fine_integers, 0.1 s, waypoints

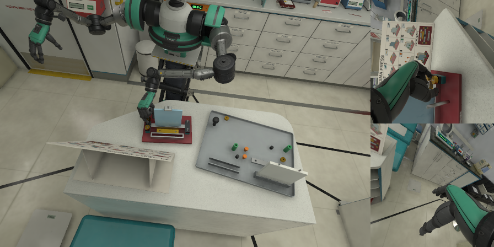R 400 -520 222, -1 0 -100, 98 -20 -1, 96, tips 15 -12 123, 21 106 124, 4 106 125, -13 107 122, -28 104 102. L 499 20 55, 31 46 -83, -86 51 -4, 13, tips 15 -29 124, 14 -70 126, 6 -44 75, -10 -41 66, -21 -39 60. Base. Camera 1013 278 868, -55 -8 -83, -26 96 8
39972,-52025,22175,-24278,-19875,173,9600,1498,-1206,12306,2109,10566,12423,397,10634,12532,-1252,10669,12162,-2813,10436,10222,49905,1983,5472,-12930,22492,3458,1328,1452,-2868,12384,1444,-7024,12621,585,-4369,7466,-996,-4068,6577,-2107,-3873,5962,0,0,0

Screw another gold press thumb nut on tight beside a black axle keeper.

39884,-52076,22155,-24209,-19951,236,9600,1492,-1200,12307,2112,10562,12425,393,10631,12533,-1256,10666,12164,-2816,10434,10224,49121,835,5548,-12850,22487,3514,1277,1505,-2601,12396,1495,-6617,12567,669,-4353,7367,-998,-4069,6528,-2159,-3876,5878,-6,-5,0
